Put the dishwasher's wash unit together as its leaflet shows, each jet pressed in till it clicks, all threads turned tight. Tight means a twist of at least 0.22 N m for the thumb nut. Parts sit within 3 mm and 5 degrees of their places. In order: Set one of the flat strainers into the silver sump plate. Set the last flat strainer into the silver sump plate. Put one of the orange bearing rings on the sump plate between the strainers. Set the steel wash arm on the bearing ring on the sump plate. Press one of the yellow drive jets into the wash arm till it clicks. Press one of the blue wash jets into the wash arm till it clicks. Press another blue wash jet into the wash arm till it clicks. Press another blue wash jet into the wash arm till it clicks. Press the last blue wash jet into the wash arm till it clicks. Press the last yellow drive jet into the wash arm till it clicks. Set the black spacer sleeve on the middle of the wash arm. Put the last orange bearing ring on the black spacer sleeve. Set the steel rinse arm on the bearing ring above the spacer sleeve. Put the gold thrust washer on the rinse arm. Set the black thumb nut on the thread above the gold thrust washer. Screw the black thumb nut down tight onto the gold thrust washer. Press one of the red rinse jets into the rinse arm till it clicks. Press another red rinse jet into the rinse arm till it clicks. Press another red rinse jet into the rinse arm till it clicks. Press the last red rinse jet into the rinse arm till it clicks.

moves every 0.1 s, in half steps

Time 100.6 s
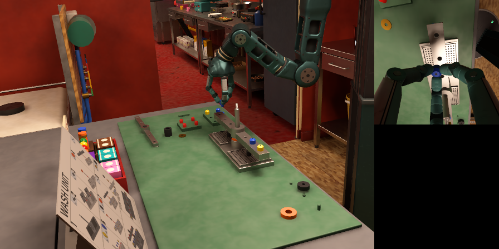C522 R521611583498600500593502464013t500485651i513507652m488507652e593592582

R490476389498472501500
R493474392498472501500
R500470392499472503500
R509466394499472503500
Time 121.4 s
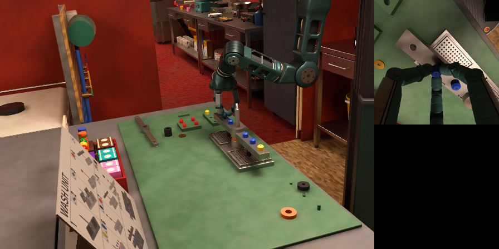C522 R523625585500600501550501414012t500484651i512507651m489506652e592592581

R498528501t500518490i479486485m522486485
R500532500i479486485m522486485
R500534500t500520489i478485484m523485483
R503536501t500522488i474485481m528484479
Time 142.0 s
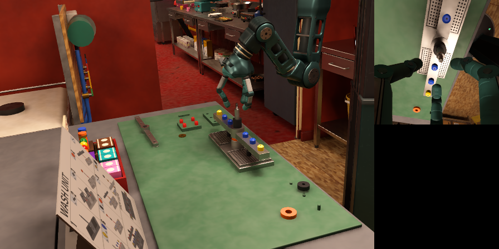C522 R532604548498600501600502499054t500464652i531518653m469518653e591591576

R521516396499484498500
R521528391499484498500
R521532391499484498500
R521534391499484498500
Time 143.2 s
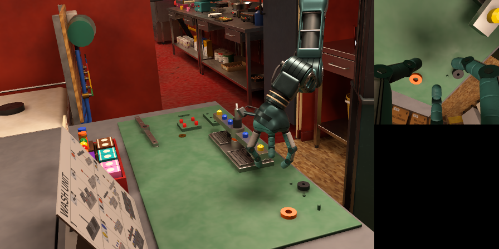C522 R545624481500600501595500533056t500464652i532518653m468518653e586583548

R519542396497484499500
R519548401497484499500
R517550406498486501500
R511550428498488501500
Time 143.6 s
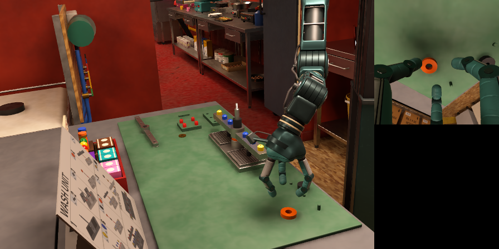C522 R549634461500600501590500543056t500464652i532518653m468518653e585574533

R508544453497490499500
R504528479
R500510494
hold
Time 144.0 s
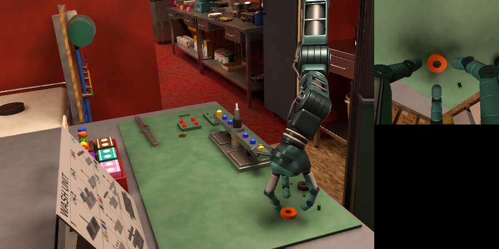C522 R550639457501600500589499546056t500464652i532518653m468518653e584569527

hold
hold
hold
R500514500
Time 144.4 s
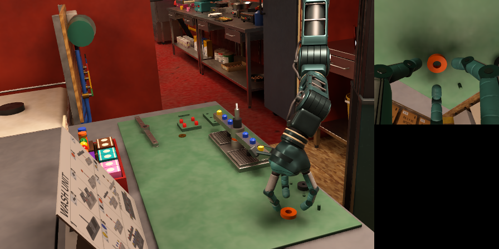C522 R550639457501600500589500546056t500464652i532518653m468518653e584570527

R499528503499500503500t500503500i497498500m503498500
R499536503t500505500i495497500m505497500
R501534502t500505500
R500520500t500505500i495497500m505497500
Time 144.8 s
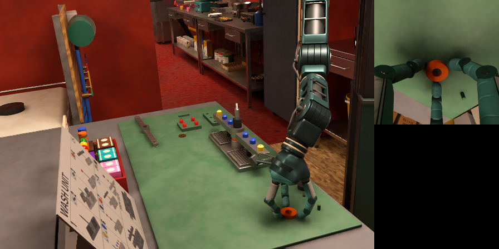C522 R550646457500600500589501546046t500469652i527516653m473516653e584569526

Rt500505500i495497500m505497500
R500504500t500505500m505497500
Rt500505500i495497500m505497500
Rt500505500i495497500m505497500
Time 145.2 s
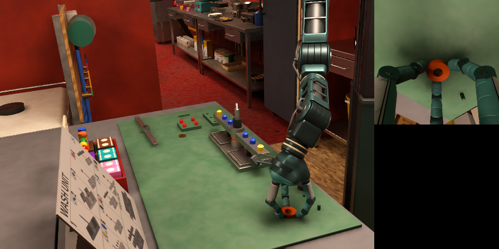C522 R550646458499600500589501546037t500475652i526515653m478513653e584568525

Rt500505500i494497499m505497499
Rt500501500m501499499
Rt500502499i495497498m504498498
Rt500506497i490494496m509495496
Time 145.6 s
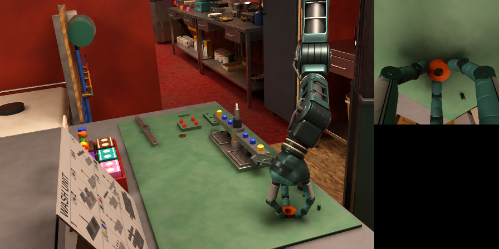C522 R550646458499600500589500546033t500477652i525514653m480512652e584568525

Rt500510496i485491494m514492494
Rt500511495i484491493m515492493
hold
Rt500510496
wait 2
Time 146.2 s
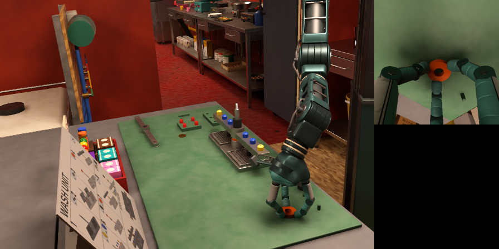C522 R550646457499600500589501546031t500478652i525514652m481511652e584568525

R498482505500502500500
R495458515500506500500
R490438539500510500500
R488430564500512500500
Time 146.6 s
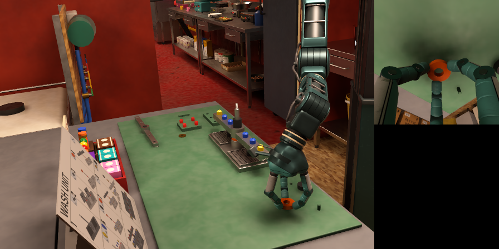C522 R549639460499600500591501542031t500478652i525514652m481511652e585573531

R487432586499514498500
R481436595500514500500
R481444599502516499500
R479448598502516499500
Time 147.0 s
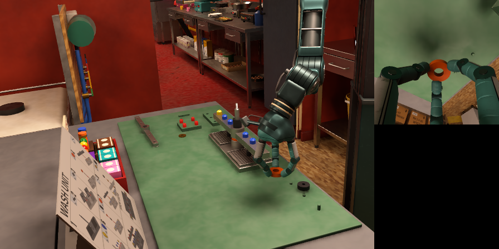C522 R546626479499600499594501533031t500478652i525514652m481511652e586582545

R479452600502516499500
R478454603502514499500
R479456604502514499500
R479458604502514499500
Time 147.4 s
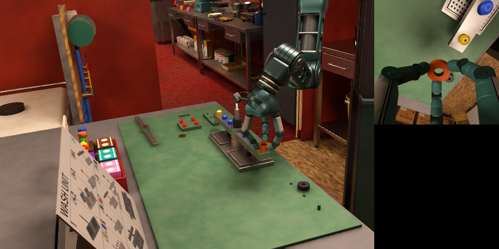C522 R542616499499600499597501523031t500478652i525514652m481511652e587587557

R478460603502516499500
R478460603502516499500
R477460605503516501500
R477462605503514501500
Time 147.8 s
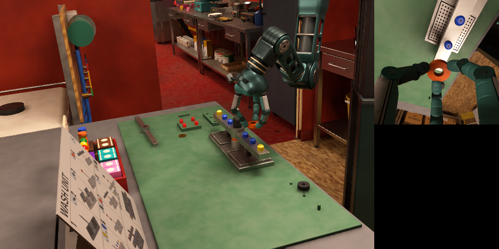C522 R537607521499600499599501512031t500478652i525514652m481511652e588589565

R477464605502514499500
R477466605502514499500
R477472605502516499500
R479480600502514499500
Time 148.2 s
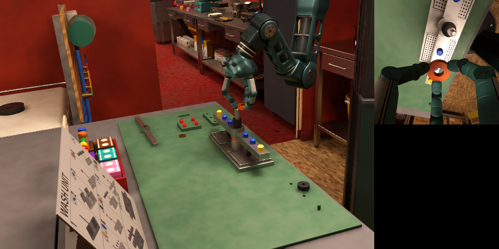C522 R533601542500600499600500502031t500478652i525514652m481511652e587590572

R482494581502512499500
R488508559503508501500
R494510531
hold
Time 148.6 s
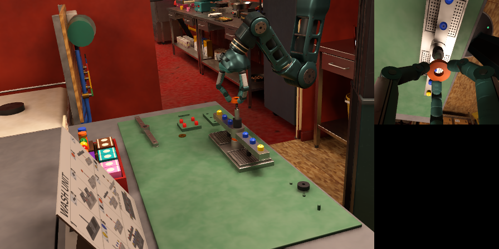C522 R530601555500600499600500495031t500478652i525514652m481511652e588591576

hold
hold
R500500500500502500500
R500504500
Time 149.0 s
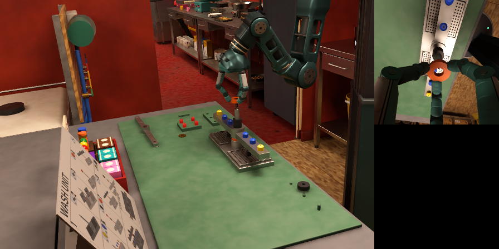C522 R530601555499600500600501495031t500478652i525514652m481511652e588591576

R500518500500500500500
R500532500
R502536499
R500530500
